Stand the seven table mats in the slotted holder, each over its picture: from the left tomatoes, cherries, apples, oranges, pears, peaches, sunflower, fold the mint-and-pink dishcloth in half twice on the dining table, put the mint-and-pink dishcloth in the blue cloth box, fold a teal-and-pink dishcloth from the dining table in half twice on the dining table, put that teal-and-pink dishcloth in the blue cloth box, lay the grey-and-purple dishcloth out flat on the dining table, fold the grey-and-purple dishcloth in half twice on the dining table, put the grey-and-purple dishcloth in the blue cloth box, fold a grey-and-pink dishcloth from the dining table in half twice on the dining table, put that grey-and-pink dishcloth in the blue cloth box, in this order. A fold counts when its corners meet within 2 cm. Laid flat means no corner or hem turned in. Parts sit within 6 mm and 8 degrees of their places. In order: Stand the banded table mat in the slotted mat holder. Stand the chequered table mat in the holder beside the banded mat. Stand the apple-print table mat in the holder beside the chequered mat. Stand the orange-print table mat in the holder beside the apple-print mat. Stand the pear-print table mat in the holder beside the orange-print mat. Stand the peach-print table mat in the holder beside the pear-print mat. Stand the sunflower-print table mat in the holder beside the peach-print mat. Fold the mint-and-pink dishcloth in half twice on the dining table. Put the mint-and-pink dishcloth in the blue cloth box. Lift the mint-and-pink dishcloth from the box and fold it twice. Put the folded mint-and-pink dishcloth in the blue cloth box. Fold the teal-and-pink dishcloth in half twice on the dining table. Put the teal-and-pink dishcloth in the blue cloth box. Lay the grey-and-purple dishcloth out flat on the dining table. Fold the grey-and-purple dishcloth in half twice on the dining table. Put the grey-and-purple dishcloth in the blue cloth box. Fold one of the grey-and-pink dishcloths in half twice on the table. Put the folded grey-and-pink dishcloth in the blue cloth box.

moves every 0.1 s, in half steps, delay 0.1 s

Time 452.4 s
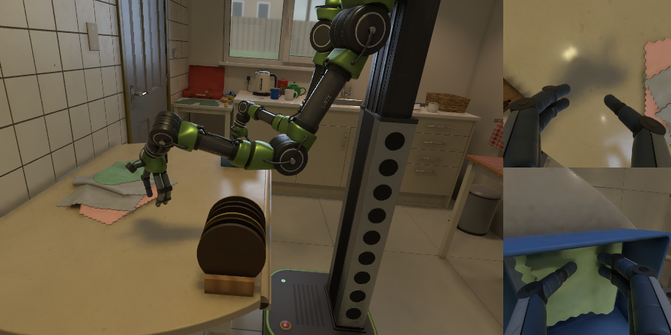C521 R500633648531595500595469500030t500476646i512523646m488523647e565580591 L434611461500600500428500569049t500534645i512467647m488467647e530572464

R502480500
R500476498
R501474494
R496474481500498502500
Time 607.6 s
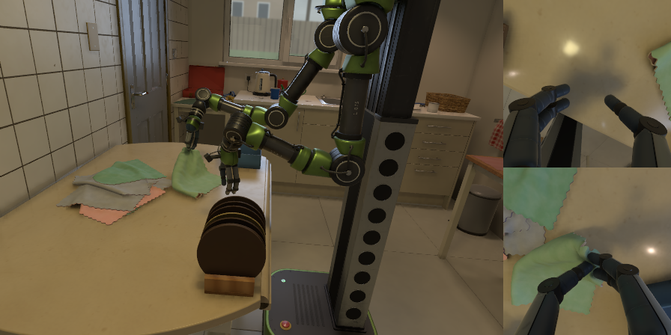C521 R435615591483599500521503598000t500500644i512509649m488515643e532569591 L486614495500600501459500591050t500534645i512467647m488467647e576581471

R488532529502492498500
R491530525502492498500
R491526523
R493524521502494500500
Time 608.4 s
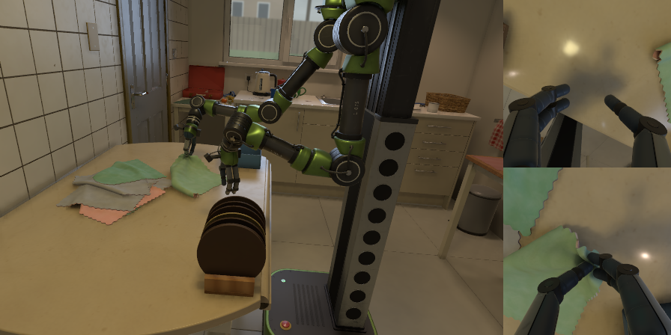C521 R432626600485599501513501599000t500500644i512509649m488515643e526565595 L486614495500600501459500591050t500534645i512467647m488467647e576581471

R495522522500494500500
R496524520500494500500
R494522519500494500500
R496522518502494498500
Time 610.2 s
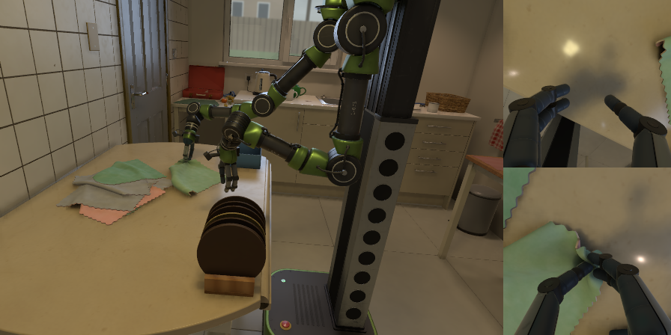C521 R429634606486599501507500600000t500500644i512509649m488515643e519560599 L484615504501600499459501591050t500534645i512467647m488467647e571581471

L479508602494500497500
L479506602
L481506603496500500500
L481506603496500500500
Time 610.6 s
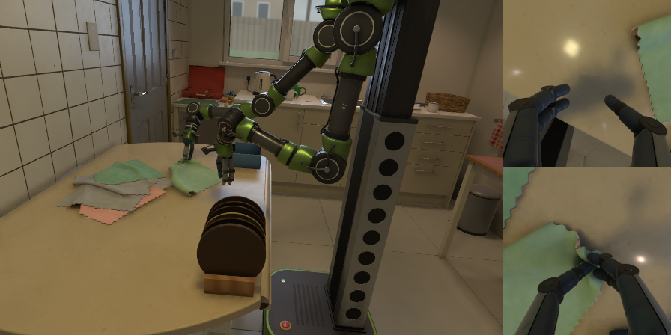C521 R429634607486599501507500600000t500500644i512509649m488515643e520560599 L480617522503600495459505591050t500534645i512467647m488467647e561581475

L479508602496500498500
L480508600496500498500
L480512594494500497500
R502498498 L481516586494500499500
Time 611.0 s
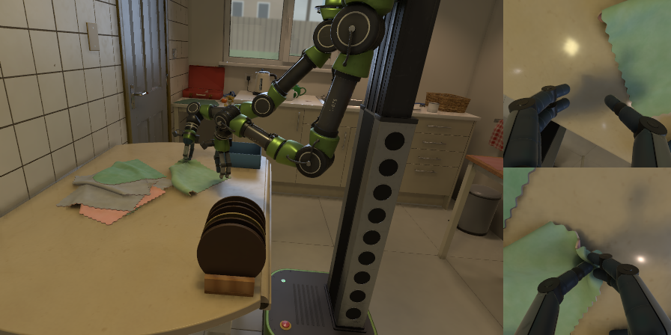C521 R429634607486599501507500600000t500500644i512509649m488515643e520560599 L476618540504600492459509591050t500534645i512467647m488467647e551579483

L485518573494500499500
L487518557496500500500
L488518547496500498500
L489520541496500498500
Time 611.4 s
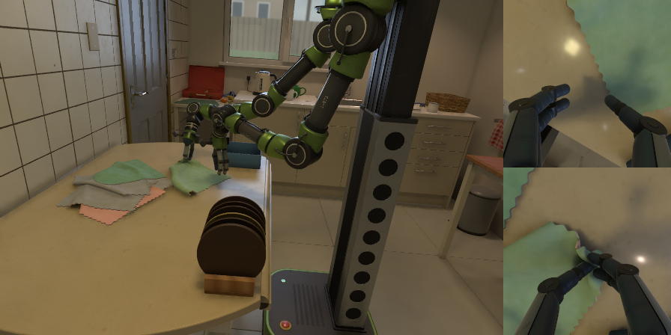C521 R429634607486599501507500600000t500500644i512509649m488515643e520560599 L473622552505599488460513590050t500534645i512467647m488467647e545576491

L489522539494500497500
L491524539494500497500
L489524539494500499500
L489526537494500497500
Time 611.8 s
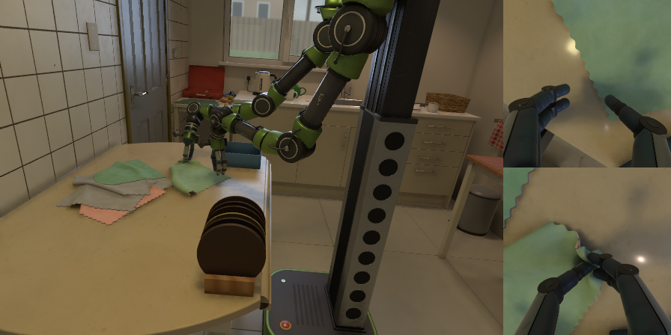C521 R429634607486599501507500600000t500500644i512509649m488515643e520560599 L471626559507598484460518590050t500534645i512467647m488467647e540573497

L492526533
L493526525498500500500
L496524516498500500500
L499524506
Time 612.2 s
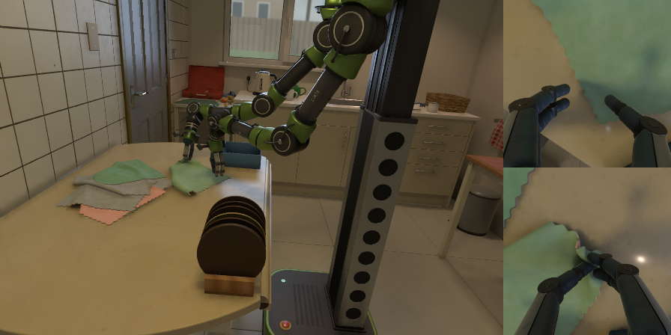C521 R429634607486599501507500600000t500500644i512509649m488515643e520560599 L470631565509598481460521589050t500534645i512467647m488467647e536570501

L502522502
L502520498
L502516498
L500510498
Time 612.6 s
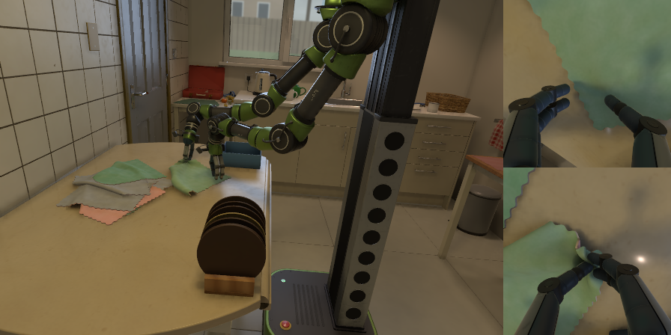C521 R429634607486599501507500600000t500500644i512509649m488515643e520560599 L470635565509598481460521589050t500534645i512467647m488467647e536569502

L502508498
L502506498
L502506498
hold
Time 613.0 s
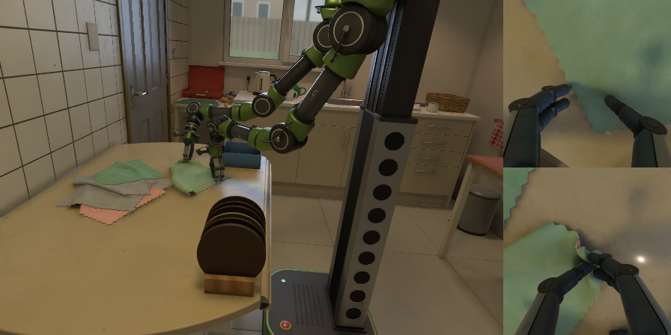C521 R429634607486599501507500600000t500500644i512509649m488515643e520560599 L469636566509598481460521589050t500534645i512467647m488467647e536569502

Lt500500501
hold
Lt500501501
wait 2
R511498495500502498500 L507504489500498500500t500502501
R521496494498504498500 L512502481
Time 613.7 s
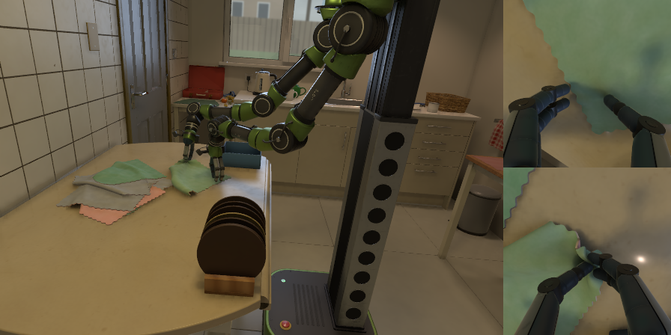C521 R430634606486599501508500600000t500500644i512509649m488515643e520560599 L470636565508598482460520589050t500534646i512467647m488467647e536569502

R531498492498508498500 L518504472498496500500
R535498490498510498500 L522504466t500501500
R540498489498512498500 L525504463498496498500
R544498487498514498500 L527504459498496498500t500499500
